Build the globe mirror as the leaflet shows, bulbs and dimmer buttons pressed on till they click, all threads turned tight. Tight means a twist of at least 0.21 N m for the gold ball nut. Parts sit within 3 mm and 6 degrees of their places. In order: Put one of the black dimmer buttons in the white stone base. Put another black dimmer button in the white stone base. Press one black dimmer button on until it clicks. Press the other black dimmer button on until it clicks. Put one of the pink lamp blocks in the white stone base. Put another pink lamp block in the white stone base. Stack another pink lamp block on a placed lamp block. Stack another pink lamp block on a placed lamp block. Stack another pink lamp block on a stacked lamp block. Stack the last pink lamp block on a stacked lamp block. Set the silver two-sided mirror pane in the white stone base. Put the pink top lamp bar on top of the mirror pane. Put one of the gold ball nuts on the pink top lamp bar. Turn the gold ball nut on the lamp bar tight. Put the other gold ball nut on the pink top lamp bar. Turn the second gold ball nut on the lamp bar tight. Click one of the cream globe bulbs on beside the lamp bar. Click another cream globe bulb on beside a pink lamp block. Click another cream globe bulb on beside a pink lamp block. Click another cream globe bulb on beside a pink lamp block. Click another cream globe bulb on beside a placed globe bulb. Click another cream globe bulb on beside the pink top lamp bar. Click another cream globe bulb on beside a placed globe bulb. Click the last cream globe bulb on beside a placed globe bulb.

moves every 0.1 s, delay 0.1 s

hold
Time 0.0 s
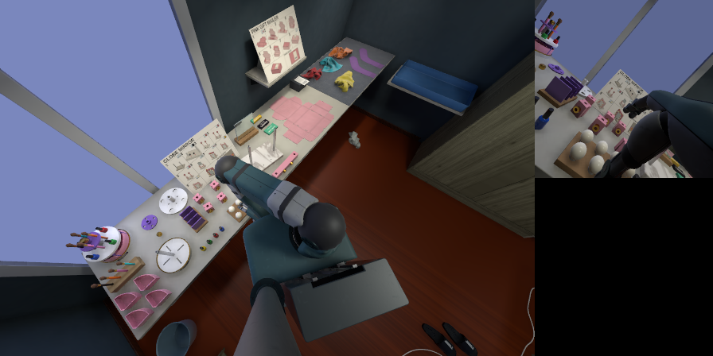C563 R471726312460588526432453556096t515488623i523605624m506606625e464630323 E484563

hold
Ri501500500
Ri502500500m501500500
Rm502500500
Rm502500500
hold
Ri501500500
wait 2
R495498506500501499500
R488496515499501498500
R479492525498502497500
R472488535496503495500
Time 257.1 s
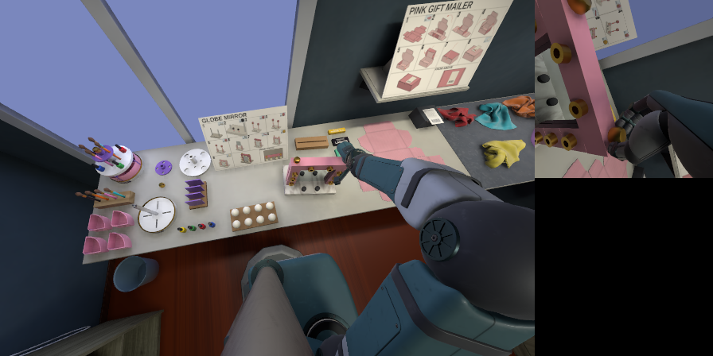C567 R577658338546588514470500596023t515527625i524566625m507565625e549544248 E580567

Rt500506498i500498499m500498499
Rt501518495i499493498m499494497
Rt502522493i499490497m499492496
R500500500500501501500t502517495i499492498m500493497
R501499501499505505500t502518495i499491498m500492497
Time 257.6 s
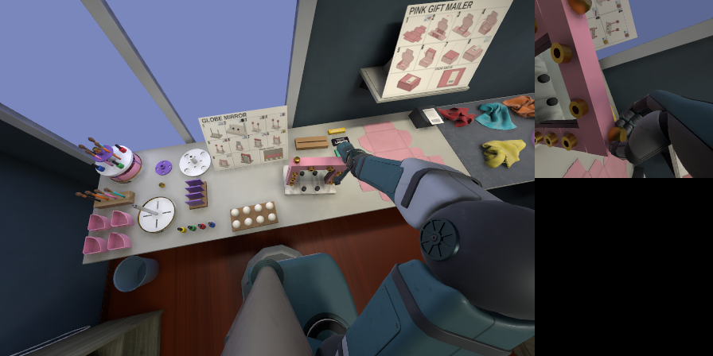C567 R577658338546588514471500596020t515529624i524565625m506564625e549544248 E580567

R502499501498511511500t502520493i499490497m500491496
R503499502498517516500t503521493
R504498502498522519500t504524492i498489497m499490496
R504498501500524519500t506527490i497489496m499489495
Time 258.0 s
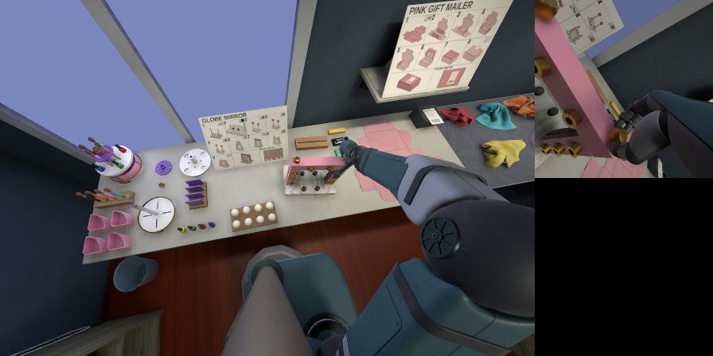C567 R577658338527596502495500600019t512529624i524564625m506564624e551544249 E580567

R504498501501525519500m499488495
R504498500503525518500t509527490i498488496m500489496
R504498499505526517500i498488496
R504499499507526517500
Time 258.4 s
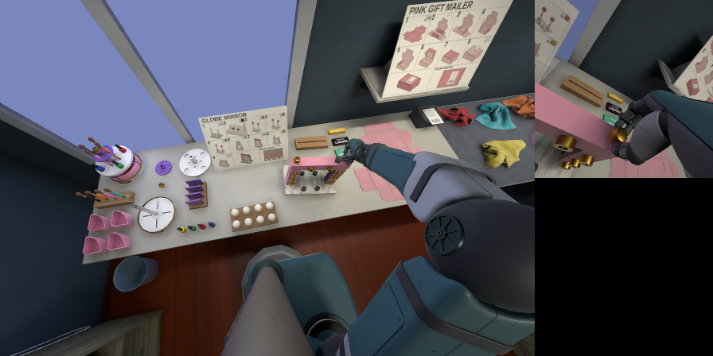C567 R578658338503600499527500596017t509530623i524563625m506563624e552545249 E580567

R504499498508526516500t512526490
R503500497510525516500
R503501497512524515500t514526491i497487496
R503501497512520513500
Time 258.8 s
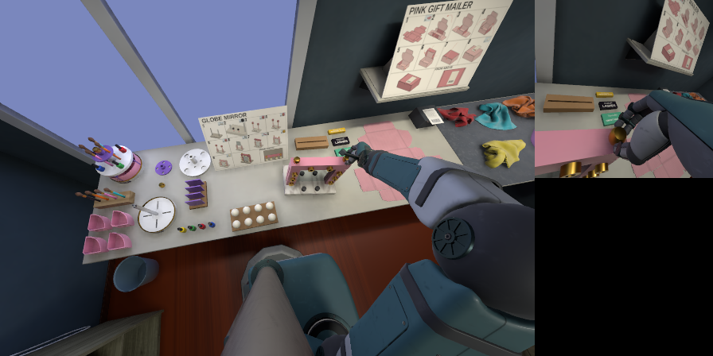C567 R578658338479596519565500576017t508531623i524564625m506563624e553544248 E580567

R502501498510515510500t516525491i497486495
R500501500506509506500
hold
Rt517525490i497485494
